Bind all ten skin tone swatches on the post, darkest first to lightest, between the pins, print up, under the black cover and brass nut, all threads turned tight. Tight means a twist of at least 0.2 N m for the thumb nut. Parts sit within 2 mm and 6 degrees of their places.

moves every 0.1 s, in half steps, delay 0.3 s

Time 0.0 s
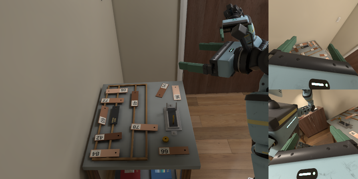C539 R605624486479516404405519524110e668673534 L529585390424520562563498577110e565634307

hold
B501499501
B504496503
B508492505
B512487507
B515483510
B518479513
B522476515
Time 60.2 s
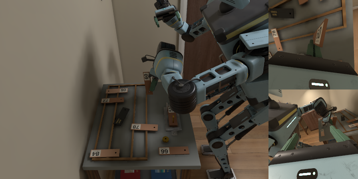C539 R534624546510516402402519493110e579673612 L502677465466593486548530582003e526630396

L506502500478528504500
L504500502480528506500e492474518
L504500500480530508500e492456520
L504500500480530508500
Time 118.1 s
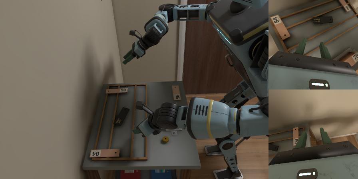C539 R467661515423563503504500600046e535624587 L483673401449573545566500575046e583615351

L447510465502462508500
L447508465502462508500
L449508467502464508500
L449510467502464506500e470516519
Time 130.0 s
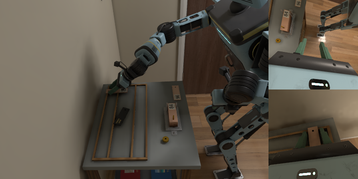C539 R446687483423564502503500600046e530638546 L564647398504585553600500493046e632617345

R500500500500500500460
R500500500500500500460
R500500500500500500460
R500500500500500500490
R504492496500498500490
R510480490500494500490
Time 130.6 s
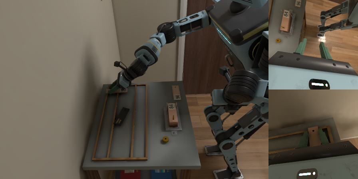C539 R446687483423563502503500600035e530638546 L564647398504585553600500493046e632617345

R524472477500484500500
R543472461500474498500
R557476449500466498500
R561480443500462498500
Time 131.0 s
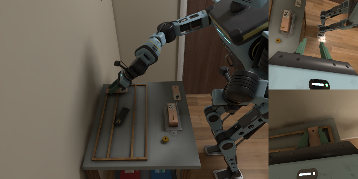C539 R446685482423563501501500600035e530637546 L564647398504585553600500493046e632617345

R561482443500462496500
R563482441500462496500e496482512
R565482443500462496500
R567484443502462498500
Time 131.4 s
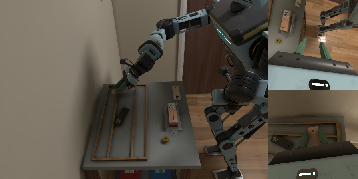C539 R457680472425564483478500597035e529635552 L564647398504585553600500493046e633617345

R565482443502462498500
R565482443502462498500
R567482443500462496500
R567482443500462496500e498480488
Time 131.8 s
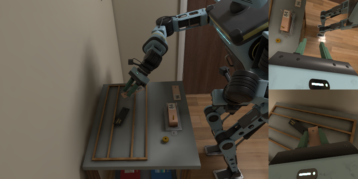C539 R471676460435566464451500587035e529631554 L564647398504585553600500493046e632617345

R567482445502462498500
R567482445502462498500
R567482445502462498500
R567480447502462500500
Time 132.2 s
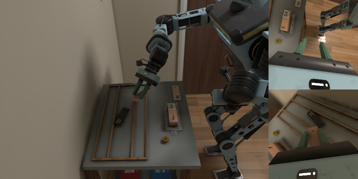C539 R486672447449568448429500570035e528628552 L564647398504585553600500493046e632617345

R567482447502462500500
R567482447502462498500
R567482447502462498500e503482462
R567484449504462500500
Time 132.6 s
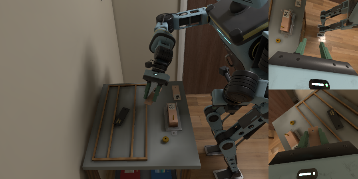C539 R500668435466570437412500547035e528625547 L564647398504585553600500493046e632617345

R561494455502466500500
R551508461502472500500
R535522473502480500500
R518526488500490500500
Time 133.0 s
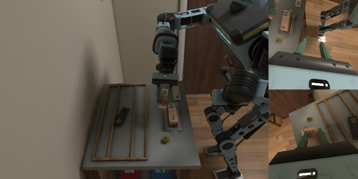C539 R515665424486572432402500520035e529622539 L564647398504585553600500493046e632617345

R504524498
R500514500
R500506500
hold
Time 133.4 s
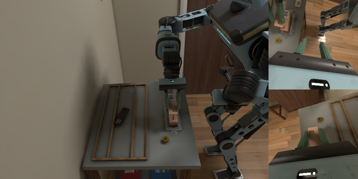C539 R523668418497572431400500505035e530625533 L564647398504585553600500493046e632617345

hold
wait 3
R500502498502498498500
R500504496
R500508496500498498500
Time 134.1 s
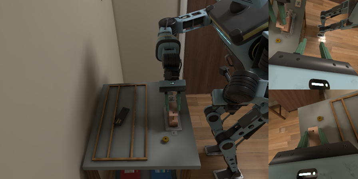C539 R523670418497572431400500505035e530626533 L564647398504585553600500493046e632617345

R500510498
R500510498
R500512498
R500512498
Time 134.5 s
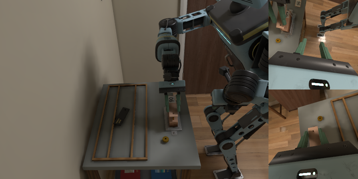C539 R523671417498573431400501503035e531627533 L564647398504585553600500493046e632617345

R500512500
R500512500
R498512500498500500500
R498508502492500500500
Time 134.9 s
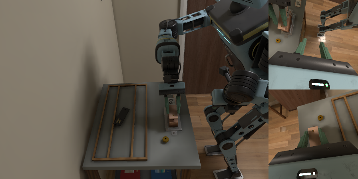C539 R523674417499573431400501503035e531628532 L564647398504585553600500493046e632617345

R500500500500500500500
hold
hold
hold
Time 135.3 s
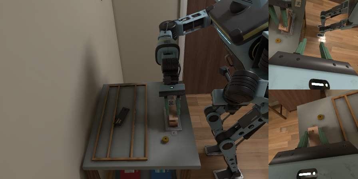C539 R523675417499570429400501503035e531631533 L564647398504585553600500493046e632617345

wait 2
R500500500502500500500
R500496500504500502500
R500492498506502502500
hold
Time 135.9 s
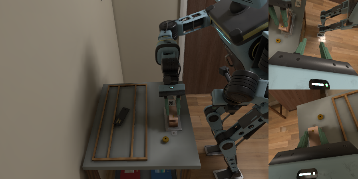C539 R523675417499572431400501503035e531630532 L564647398504585553600500493046e632617345

R500504498
R500510498
R500512500494500500500
R500510500488500502500
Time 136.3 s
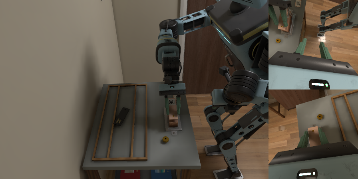C539 R523674417498574433400500504035e531628531 L564647398504585553600500493046e632617345

R500500498504500500500
hold
hold
hold
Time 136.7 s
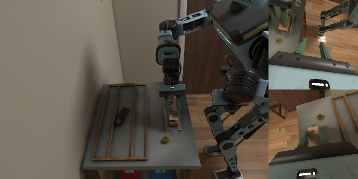C539 R523676417497571429400500504035e531630533 L564647398504585553600500493046e632617345

hold
hold
hold
R502498498504500500500
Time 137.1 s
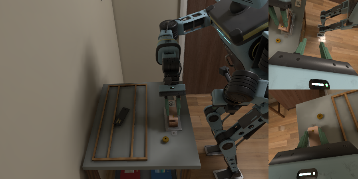C539 R523675417498574433400501504035e531628531 L564647398504585553600500493046e632617345

R502496496510500500500
R502494494514500500500
R502496496512500500500
R500504498
R500510500498500500500
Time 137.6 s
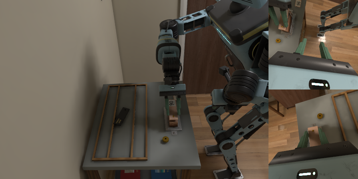C539 R523675417498577436400500504035e532627529 L564647398504585553600500493046e632617345

R500512500492500500500
R500512500488500500500
R500500498504500500500
hold
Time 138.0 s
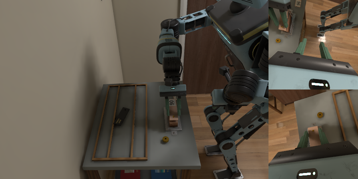C539 R523675416498580440400500504035e532626527 L564647398504585553600500493046e632617345

hold
hold
hold
hold
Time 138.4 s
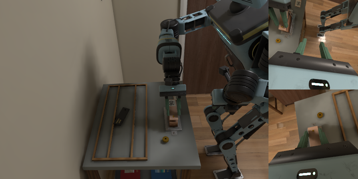C539 R523675416497579439400500504035e532626527 L564647398504585553600500493046e632617345

hold
R500500498502500500500
R498498496506498500500
R498494494510498498500
R498496494510500498500
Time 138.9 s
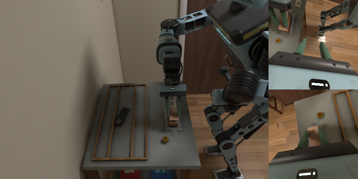C539 R523675416497580439400500504035e532626527 L564647398504585553600500493046e632617345

R500502496
R500508498500500502500
R498512498494500502500
R498510500488500500500
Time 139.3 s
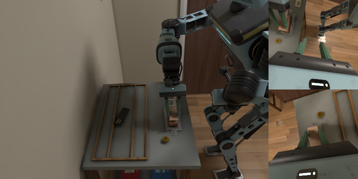C539 R523675416499583445400501504035e533624523 L564647398504585553600500493046e632617345

R500510502486500500500
R500510502486500500500
R500508500488500500500
R500508500
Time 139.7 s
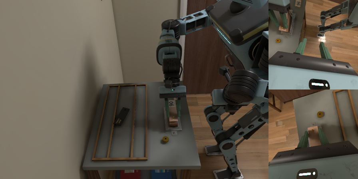C539 R523677416498581442400500504035e533626525 L564647398504585553600500493046e632617345

R500508498
hold
R500500498
hold
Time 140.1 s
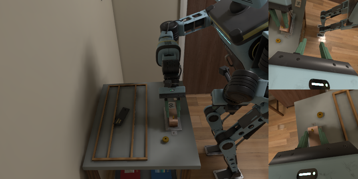C539 R523678417498576435400501504035e532629529 L564647399504585553600500493046e632617345

hold
hold
hold
hold
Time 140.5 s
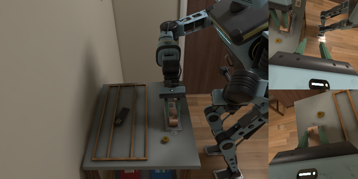C539 R523678417498576436400501504035e532629529 L564647398504585553600500493046e632617345

R500500496498500500511
hold
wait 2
R498498502
R498486506
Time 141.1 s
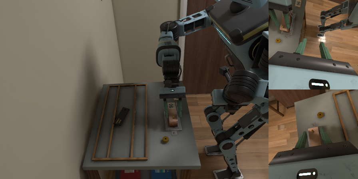C539 R523678416498576435400501503046e532629529 L564647398504585553600500493046e633617345

R498472514500502500500
R497466542500508500500
R496466572500512500500
R492474594500514500500
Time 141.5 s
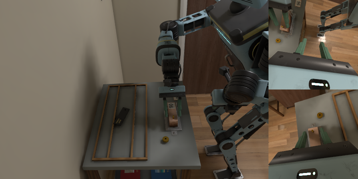C539 R523676417498576435400501504046e532629530 L564647398504585553600500493046e632617345

R492482604500516500500
R492488606502518500500
R492490606502518498500e502484602
R492490608500518498500e510486602
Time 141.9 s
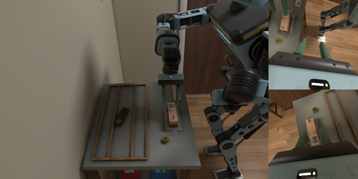C539 R521670433492576435401500513046e528624544 L564647398504585553600500493046e633617345

R492488608500518500500e516488602
R492490608500516500500e522490598
R490490608502516498500e530492601
R490488608502518498500e538490599
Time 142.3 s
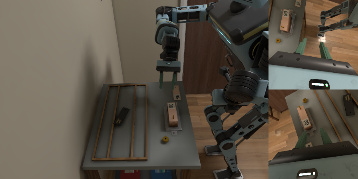C539 R520667456483576437404500527046e529621566 L564647398504585553600500493046e633617345

R490488606500518500500e544490593
R492492606500518500500e552494595
R492490602502516500500e556494587
R492490590502514500500e554492573
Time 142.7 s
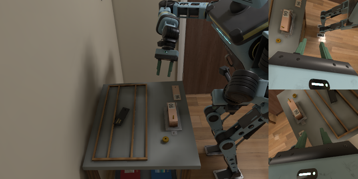C539 R518665480475576440408501539046e535619587 L564647398504585553600500493046e633617345

R494494574500512500500e549494561
R495494552500510500500
R497496534 L500500502
R498498518 L494506514498500500500
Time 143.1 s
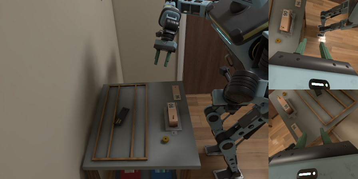C539 R516663500468576443413500550046e547617606 L564647398504585553600500493046e633617345

R498500506500502498500 L489514530496500500500
L481524556494500500500
L474532577492500500500
L470536591490500500500
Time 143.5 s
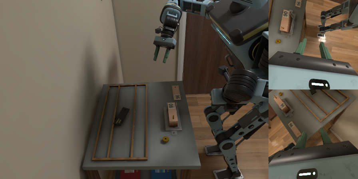C539 R516662507466576444415500552046e553617613 L563648400504585552600500493046e632617344

L468538597488500500500
L470538597488500502500
L470538597490500502500e374504523
L468540597490498500500
